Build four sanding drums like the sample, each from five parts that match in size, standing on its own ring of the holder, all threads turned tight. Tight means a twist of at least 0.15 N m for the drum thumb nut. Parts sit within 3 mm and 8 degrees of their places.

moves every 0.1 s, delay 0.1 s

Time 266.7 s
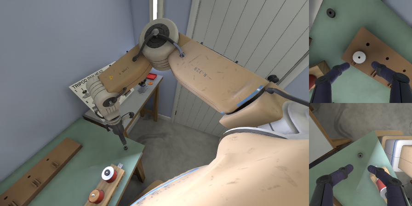C543 R458623313500600500556500417032t500476646i500524647e505521319 L348632238501600500476500597048t500533646i500468646e370537194

R501510499 L502507498
R500522498e493523501 L502516496
R500535498e492534502 L502521497500499501500
R500542498e492542501 L502521498
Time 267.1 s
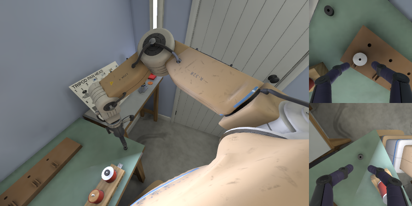C543 R458630313500600500556500417032t500476646i500524647e503525320 L348637237501600500476500597048t500533646i500468646e370539195

R500541498e493542500 L502516499
R501534499e495536498 L502509499
R502525499e497526497 L502503499
R502514499e498515497
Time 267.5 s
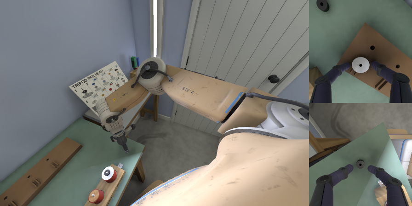C543 R457647312500600499556499417032t500476646i500524647e501542320 L348644236500600500475500597048t500533646i500468646e370543196

R502506499e499507498
Re499503499 Li500500501
hold
hold
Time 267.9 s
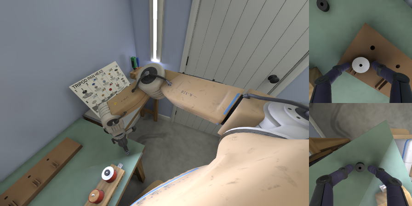C543 R457650312500600500556500417032t500476646i500524647e501546319 L348644236500600500475500597048t500533646i500468646e370543196

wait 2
R502499501
Li500499501
hold
R502498500
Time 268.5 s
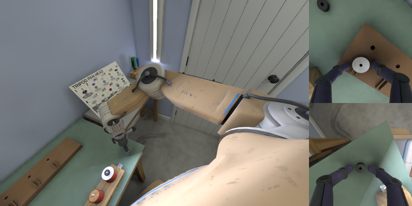C543 R457650312500600500556500417032t500476646i500524647e501546319 L348644236500600500475500597048t500533646i500468646e370543196

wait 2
Rt500505500i500495500 Lt500496500i500505500
hold
Ri500495500 Lt500495500
Rt500505500i500494500 Lt500496500i500505500
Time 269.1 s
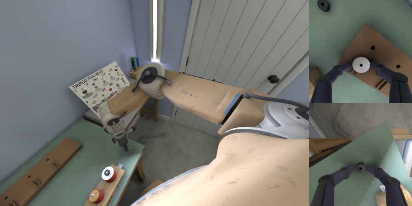C543 R457650313500600500556500417025t500479646i500521647e501546320 L348644236500600500475500597044t500530646i500469646e370543197

Rt500505500i500495500 Lt500496500i500505500
Ri500495500 Lt500496500i500500501
Rt500501500i500497499 Lt500496500i500499500
Rt500504498i500492497 Lt500495500
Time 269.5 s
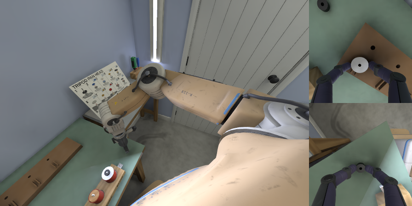C543 R457650313500600500556500417018t500483646i500517647e501546320 L348644236500600500475500597038t500526646i500471647e370543196

Rt500507497i500487495 Lt500499499i500504499
Rt500509496i500487494 L502500499t500497499i500511498
Rt500509497i500486495 Lt500494498i500516497
Ri500487495 Lt500493498
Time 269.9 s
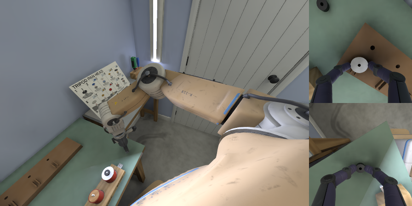C543 R457650313500600500556500417016t500484646i500516646e501546320 L348644236500600500475500597036t500524645i500472646e370543196

R502494500 L502495500t500491498
R502484500 L502486500t500491498
R502472500 L505475501i500505499
R502462499 L510468501t500496500i500504500
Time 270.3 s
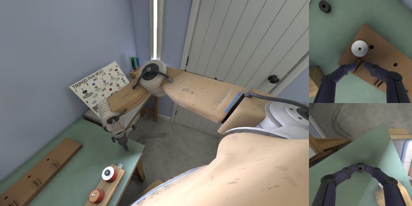C543 R458646313500600500556500417016t500484646i500516646e502544320 L348641237500600500475500597014t500516644i500484644e370542195

R502466499 L514472502t500496500i500505499
R502481499 L510485502t500501503i500499503
Lt500501502i500499503
L501499500t500499502i500499503
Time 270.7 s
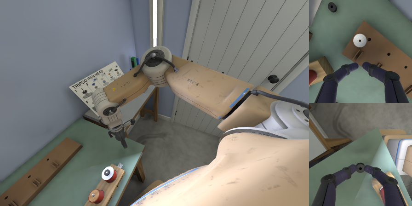C543 R458635312500600500556500417015t500484646i500516646e503536322 L351632238499600500475499597010t500513645i500487645e369537192

Lt500496501i500503501
R502499500 Lt500496500i500504500
Lt500495500i500505500
Lt500495500i500505500
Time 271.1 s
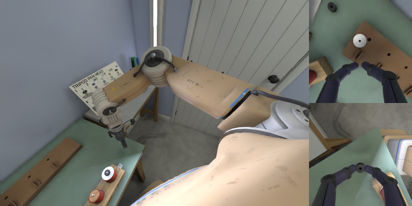C543 R458635313500600500556500417015t500484646i500516646e504536322 L351632237500600500475500597005t500510646i500489647e370537193

hold
Lt500507503i500493503
Lt500528507i500477505
Lt500549505i500453504
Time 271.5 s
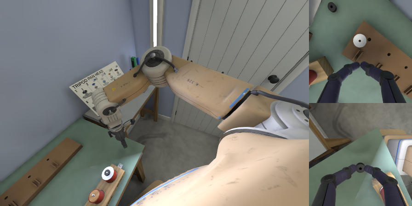C543 R458635313500600500556500417015t500484646i500516646e504536322 L351632237500600500475500597000t500508647i500491647e370537193

R502498499 Lt500555498i500450500
Lt500536496i500462497
Lt500523494i500472494
Lt500509497
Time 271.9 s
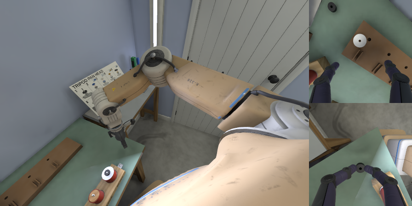C543 R458635312500600500556500417015t500484646i500516646e504535322 L351632237500600500475500597111t500566649i500438650e370537193

Lt500507497
L501498499500499500500t500497499i500503499
L497499498500492500500t500489499i500511499
L493501497500482500500t500486500
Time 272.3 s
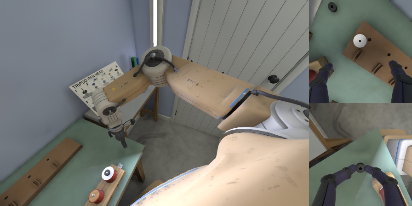C543 R458635312500600500556500417015t500484646i500516646e504535322 L351632237500600500475500597126t500573646i500427647e370537193

L487503496500472500500t500489499i500510499
L483504495500464501500t500493500i500511500
L482507494500462501500t500495500i500512500
L483510494500464500500t500496500i500512500
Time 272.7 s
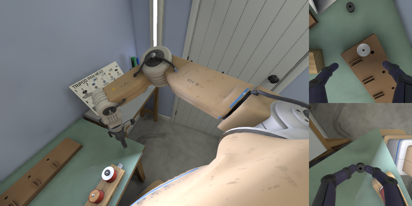C543 R458635312500600500556500417015t500484646i500516646e504535322 L344635236500600500433500574097t500557646i500444647e370540194

L490513496500477500500t500495500i500512498
L496515499500489501500t500493500i500512493
L500509499t500492500i500513488
L501501499500499501500t500492499i500513486
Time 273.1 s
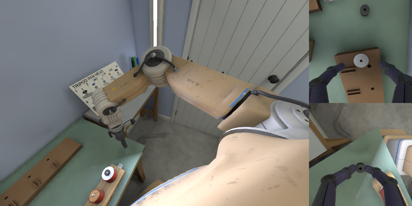C543 R458635312500600500556500417015t500484646i500516646e504535322 L340641234500600500414500551075t500551646i500459643e370545197

L502498499t500492495i500510490
Lt500492492i500503495
Lt500492490i500503499
Lt500488488
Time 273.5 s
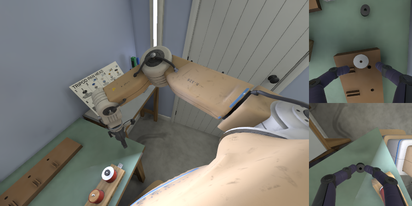C543 R458635312500600500556500417015t500484646i500516646e504535322 L340641234500600500414500551053t500540641i500470631e370545197

L503498500t500490492i500501499
Lt500497501i500505498
L503497500t500506504i500500499
Lt500502498
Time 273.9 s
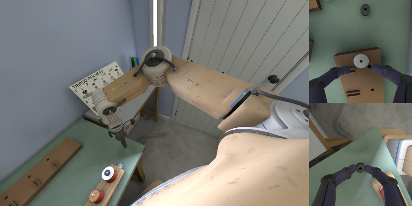C543 R458635312500600500556500417015t500484646i500516646e504535322 L340641235500600500414500551041t500531634i500473630e370545197

L502498500t500497495i500498501
Li500499501
L502503499t500500499i500501500
Rt500509496i500488496 L500511499t500498499i500505499
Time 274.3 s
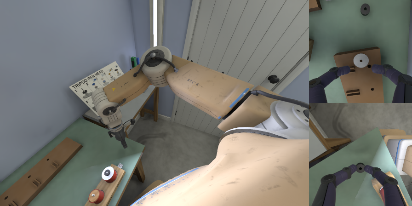C543 R458635312500600500556500417015t500484646i500516646e504535322 L340641235500600500414500551042t500530630i500472631e370545197

L499514499500501500500t500498500i500501500
L501512499i500499501
L502508500t500499500
L502504500i500498500
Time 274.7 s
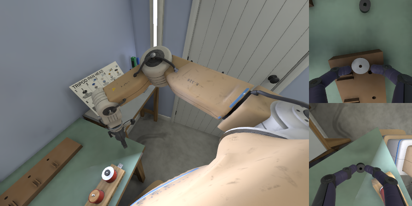C543 R458635312500600500556500417015t500484645i500516647e504535322 L339647234500600500414500552039t500529630i500473631e371549199

L502501499
L502500499
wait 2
Lt500495501i500504501
hold
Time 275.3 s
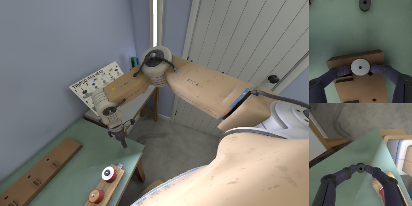C543 R458635312500600500556500417015t500484645i500516647e503536322 L339648235500600500414500552039t500528630i500472630e371550199

Lt500495500
L502500499t500499500i500505500
Lt500500499i500503499
Lt500499499i500505498
L502494499
L503483499t500497499i500505499
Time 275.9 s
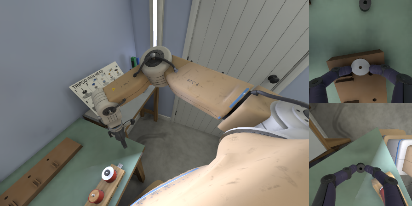C543 R458635312500600500556500417015t500484645i500516647e503536322 L339648235500600500414500552033t500525630i500475630e370550199

L507473501t500496499i500505499
L513467502500501500500i500506498
L524468506500503500500t500495498i500508497
L539476509500504500500t500494498i500509497e499485492
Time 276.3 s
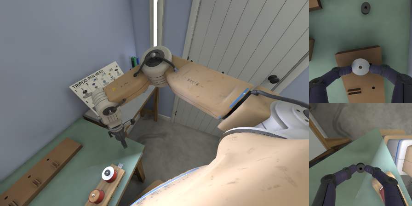C543 R458635312500600500556500417015t500484645i500516647e504535322 L341641235500600500415500552033t500525630i500476630e370544195

L551483513500506499500
L557491515500507499500
L559495515499507499500
L561496515499507499500
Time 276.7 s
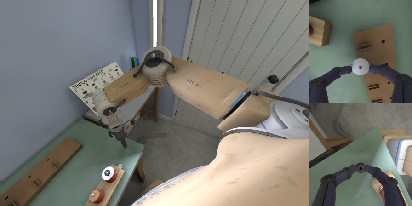C543 R458635313500600500556500417015t500484645i500516647e503536322 L361632240499600501419499559033t500525630i500476631e369540192

L560496515500507499500e504494525
L562496516500507499500e505491532
L561495515500507499500e509493538
L560495516500507499500e512496542
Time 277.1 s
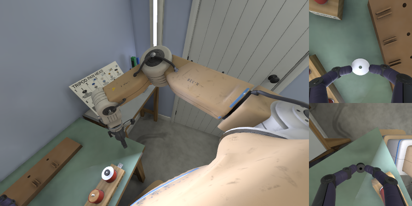C543 R458634312500600500556500417015t500484645i500516647e504535322 L387630247499600500426499567033t500525630i500476631e371537202

L560496516500507499500e518493547
L561497515499507499500e523492550
L560496515499507499500
L560495516500507499500
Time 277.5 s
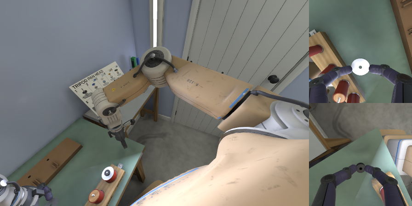C543 R458635312500600500556500417015t500484645i500516647e503536322 L413629254499600500434499575032t500525630i500476631e379535223

R501499499 L558495514500506499500
L551496512500505499500e537491536
L543497510500505500500e536489530
L530497507500504500500e523495518
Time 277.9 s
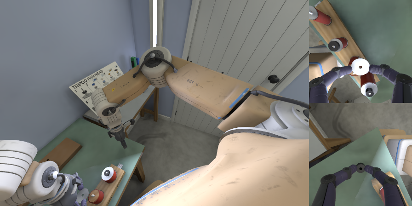C543 R457635312500600500556500417015t500484645i500516647e503536321 L434628259500600500440500580032t500525630i500476631e395533242

L518497504
L507498501
hold
hold
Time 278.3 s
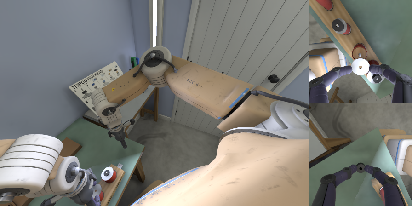C543 R457635312500600500556500417015t500484645i500516647e503536321 L445627262500600500444500583032t500525630i500476631e402532247

hold
hold
L500500499
L499500499
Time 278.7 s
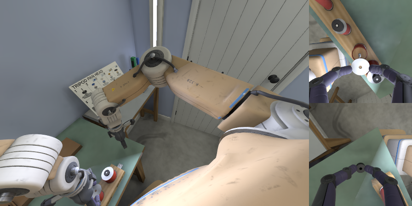C543 R457635312500600500556500417015t500484645i500516647e503536321 L445627262500600500444500583032t500525630i500476631e402532247

hold
hold
hold
L498499496
L494499494
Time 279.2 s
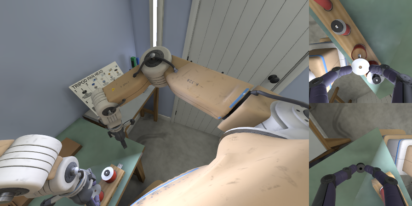C543 R457635312500600500556500417015t500484645i500516647e503536321 L445627262500600500444500583032t500525630i500476631e402532247

Rt500508497i500486495 L493500493499501500500
L494500494
L495499494499500500500
L496499495
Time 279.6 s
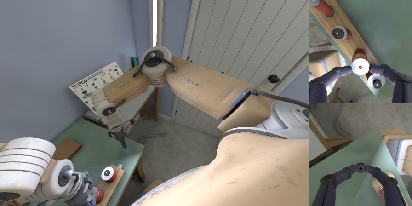C543 R457635312500600500556500417015t500484645i500516647e503536321 L442628260500600499444501583032t500525630i500476631e399532245

L499501497499500500500
L502504500
L504504501
L504504500
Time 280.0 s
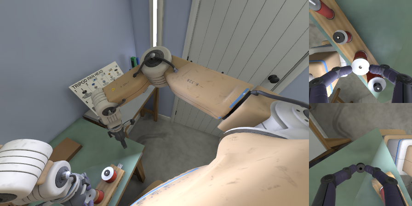C543 R457635312500600500556500417015t500484645i500516647e503536321 L441629259500600498444502583032t500525630i500476631e398533245

L502503500
L500502499
hold
hold
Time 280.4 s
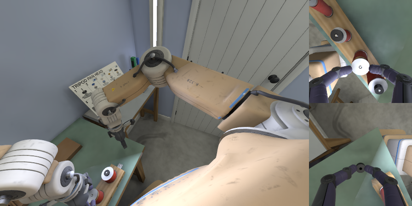C543 R457635312500600500556500417015t500484645i500516647e503536321 L441631259500600498444502583032t500525630i500476631e398535245

L501499499
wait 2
L501501499
L501504499
L501505499
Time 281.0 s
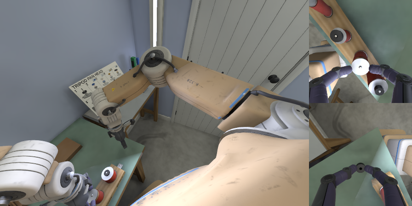C543 R457635312500600500556500417015t500484645i500516647e503536321 L441631259500600498444502583032t500525630i500476631e398535245

L501504499
L500502500
hold
hold
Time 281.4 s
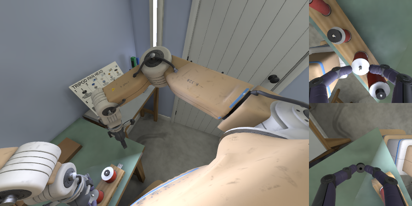C543 R457635312500600500556500417015t500484645i500516647e503536321 L441634259500600498444502583032t500525630i500476631e399537245

hold
L501498499t500497499i500505498
L501498499500499500500t500501500i500501500
Lt500502500i500498500
L501497499t500504500i500496500
L501493499500501500500t500503500
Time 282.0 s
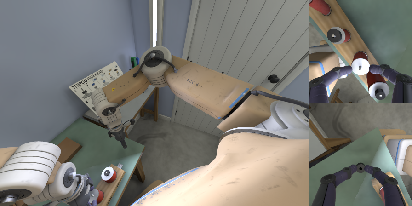C543 R457635312500600500556500417015t500484645i500516647e503536321 L441634259500600498444502583033t500526630i500476631e398537245

L501489499
L501488499
L501490499
L501493499
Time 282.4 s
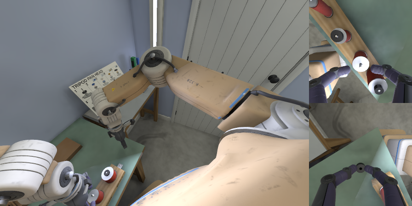C543 R457635312500600500556500417015t500484645i500516647e503536321 L441630259500600498444502583040t500529630i500472631e398534245

L501497499
hold
hold
Lt500502502i500498502
Lt500511510i500489510
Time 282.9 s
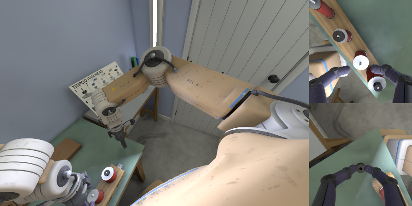C543 R457635312500600500556500417015t500484645i500516647e503536321 L441629259500600498444502583040t500529630i500472631e398533245

Lt500526516i500472516
Lt500539513i500465514
Li500469507
Lt500520500i500479501
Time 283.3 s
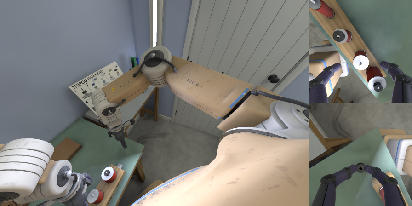C543 R457635312500600500556500417015t500484645i500516647e503536321 L441629259500600498444502583102t500560647i500441647e398533245

Lt500509499i500489499
hold
hold
L499489498501498500500t500488500i500512500
L493480496501494500500
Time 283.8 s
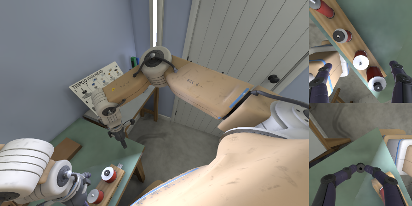C543 R457635312500600500556500417015t500484645i500516647e503536321 L441629259500600498444502583126t500575646i500426647e398533245

L478481490500484500500t500489500i500511500
L463487483500472500500t500493499i500510499e468489466
L452495479501464500500t500494500i500511500
L447501477501461500500t500494500i500511500
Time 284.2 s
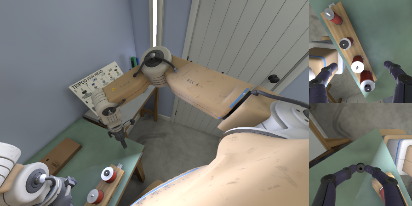C543 R457635312500600500556500417015t500484645i500516647e503536321 L432622255501600499426501567104t500561646i500440647e389527235

L446503476501459500500t500494500i500511500
L447503476501459500500t500493500i500511500
L447502476501459500500t500493500i500511500
L446502477501459501500t500492500i500512500e485505444
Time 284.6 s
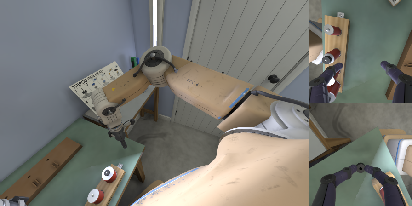C543 R457635312500600500556500417015t500484645i500516647e503535322 L408623246502600502401502512083t500553646i500453647e374530211

L447502477501459502500t500492500i500512500e492505452
L448502478501459502500t500492500i500512500e496506457
L447503477501459502500t500492500i500512500
L447502477501459502500t500491500i500506500
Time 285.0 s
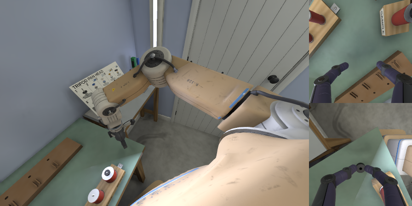C543 R457635312500600500556500417015t500484645i500516647e503536322 L387625237500600504409502458063t500545646i500465647e370533188

L447502477500460503500t500488500i500506500
L447502478500459503500t500488500
L447502478500459503500t500498499i500503499
L448502478500460503500t500497499i500508498
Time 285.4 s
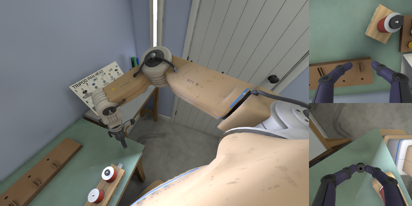C543 R458635313500600500556500417015t500484645i500516647e503536322 L360627226495600503459501409039t500531646i500475647e370536176

L447502478499460503500t500496500i500501500e498502508
L448501479499460502500t500495499i500504499e497500518
L453501482499463502500t500493499i500507498
L458501485499468503500t500498500i500497500
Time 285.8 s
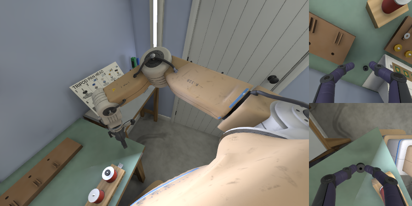C543 R458636313500600500556500417015t500484645i500516647e503536322 L336629216494600498519499402031t500526646i500479646e370538177

L469500489499476503500
L481499494499485502500i500494502
L492498498500493502500
hold
